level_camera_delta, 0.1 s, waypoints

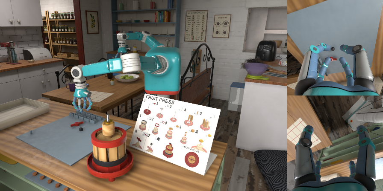R -191 313 1953, 0 100 0, -15 0 -99, 126, tips 0 -73 123, 72 0 123, 0 72 123, -72 0 123. L -343 451 1128, 0 100 0, -4 0 -100, 38, tips 0 26 123, 25 0 123, 0 -26 123, -25 0 123. Base. Camera 632, 0 31 95, 100 0 0

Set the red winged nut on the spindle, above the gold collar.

R500500500 L475530539500498500501t500500500i500500500m500500500r500500500 B500500500
